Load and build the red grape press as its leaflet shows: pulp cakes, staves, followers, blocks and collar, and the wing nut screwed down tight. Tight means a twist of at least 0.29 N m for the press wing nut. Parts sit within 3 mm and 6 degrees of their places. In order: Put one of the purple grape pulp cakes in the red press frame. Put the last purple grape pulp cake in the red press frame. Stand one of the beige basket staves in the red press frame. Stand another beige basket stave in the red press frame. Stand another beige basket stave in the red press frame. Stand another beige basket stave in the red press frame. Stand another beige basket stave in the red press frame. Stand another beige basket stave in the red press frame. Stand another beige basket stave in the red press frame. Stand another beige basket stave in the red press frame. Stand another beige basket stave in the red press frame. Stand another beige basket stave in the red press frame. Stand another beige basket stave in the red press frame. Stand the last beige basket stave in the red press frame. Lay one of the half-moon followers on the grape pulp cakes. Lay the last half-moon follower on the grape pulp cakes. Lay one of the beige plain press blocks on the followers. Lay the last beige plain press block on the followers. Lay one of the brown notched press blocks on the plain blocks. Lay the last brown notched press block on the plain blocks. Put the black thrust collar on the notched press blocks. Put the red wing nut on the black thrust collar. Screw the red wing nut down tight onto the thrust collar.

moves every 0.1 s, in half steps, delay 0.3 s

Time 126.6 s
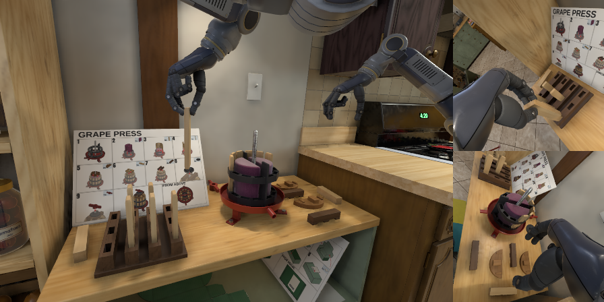C514 R597509430500600500401500513069t515504624i524589626m506588625r490540566l479539559e672508399 L483506383500600500600500503007t515465624i524444625m507443625r490458556l478458551e456452329

L596498553499520498500e559452599
L596498553499520498500e567450590
L594498552502520499500e570462582
L593498553502520499500e568484576
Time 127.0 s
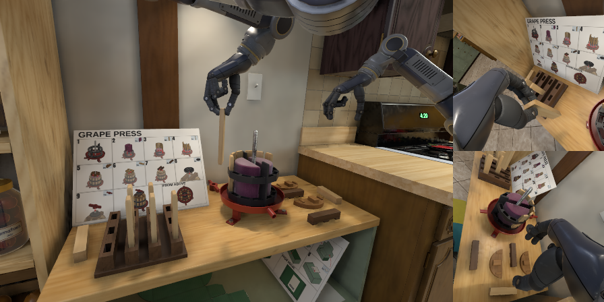C514 R597509430500600500401500513069t515504624i524589626m506588625r490540566l479539559e672508399 L504506396499600500599501489007t515465624i524444625m507443625r490458556l478458551e466444353

L593498553502520499500e568502573
L593500553502518499500e572508568
L592500551502518499500e572510560
L580500543500518500500e564510546
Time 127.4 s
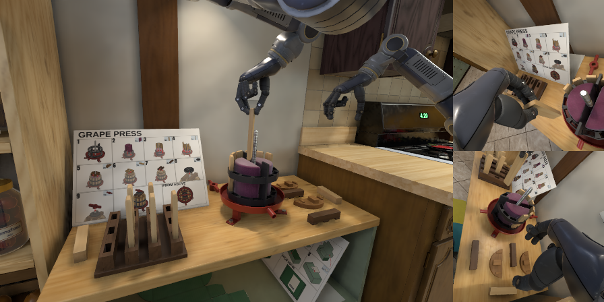C514 R598509430500600500401500513069t515504624i524589626m506588625r490540566l479539559e672508399 L524506408499600500597501474007t515465624i524444625m507443625r490458556l478458551e482440371

L559498531500514500500e549506532
L537498519502508499500
hold
hold
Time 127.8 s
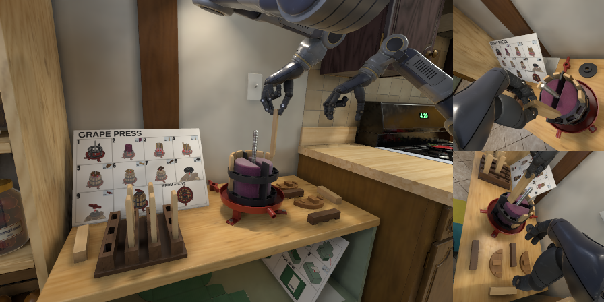C514 R598509430500600500401500513069t515504624i524589626m506588625r490540566l479539559e672508399 L542506418499600499593501463007t515465624i524444625m507443625r490458556l478458551e496441382

L497498497
hold
L500500497502498499500
L497506497502494499500e502494499
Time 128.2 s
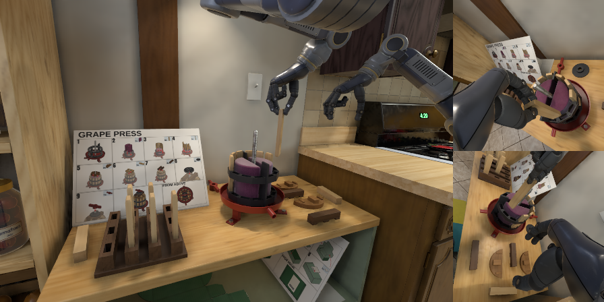C514 R597509430500600500401500513069t515504624i524589626m506588625r490540566l479539559e672508399 L543506419500600500592500462007t515465624i524444625m507443625r490458556l478458551e497442382

L496516495502492499500e507488499
L496528495e508494501
L497538497e505510506
L497548497e503524510
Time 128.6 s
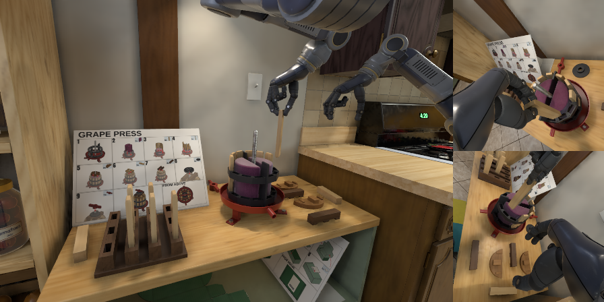C514 R598509430500600500401500513069t515504624i524589626m506588625r490540566l479539559e672508399 L543508419500600501594500465007t515465624i524444625m507443625r490458556l478458551e498440382

L497544497t503482493r500499499e502524509
L497532497
L499520498
L500512497
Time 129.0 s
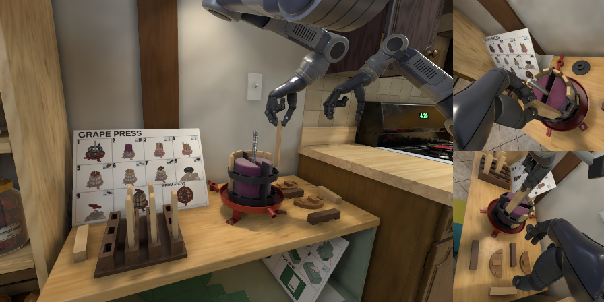C514 R598509430500600500401500513069t515504624i524589626m506588625r490540566l479539559e672508399 L543517419500600501594500465007t515465624i524444625m507443625r490458556l478458551e499444384

L499508496
L499510496
L497510497
L499510496500500500500
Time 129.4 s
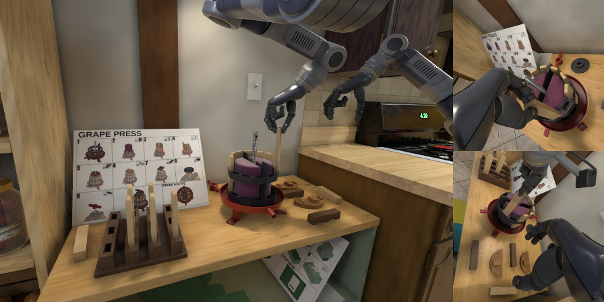C514 R598509430500600500401500513069t515504624i524589626m506588625r490540566l479539559e672508399 L543520419500600501594500465007t515465624i524443625m507443625r490457556l478458551e499446385

hold
hold
hold
L497496497
